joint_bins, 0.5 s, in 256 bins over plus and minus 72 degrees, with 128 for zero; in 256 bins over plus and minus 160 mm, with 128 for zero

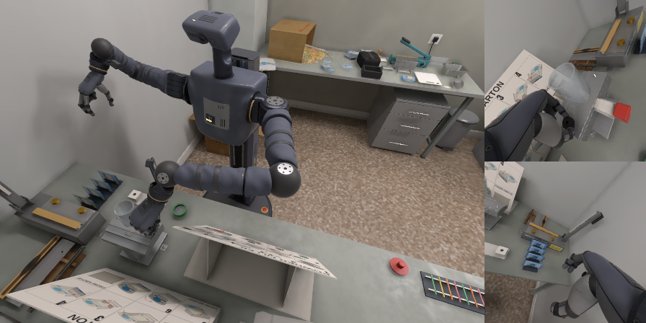R joints 118 104 -74 132 92 -98 37, 329 -419 313, 0 0 -100, 98 -17 0, 68, tips 15 5 124, 24 88 125, 6 88 125, -10 40 66, -22 39 60. L joints 92 31 -91 100 63 -66 53, 584 40 156, 0 0 -100, -92 38 0, 10, tips 15 -29 124, 15 -63 125, 6 -45 63, -10 -43 56, -22 -42 51. Torso joints 660. Base. Camera 752 461 811, -62 -33 -72, -48 88 0

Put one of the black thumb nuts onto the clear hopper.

128 128 128 128 128 128 128 182 128 128 128 128 128 128 128 128 128 128 128 128 128 128 128 129 128 129 128 129 127 127 0 128 128 128 128 128 128 128 128 128 128 128 128 128 128 128 128 128 128 128
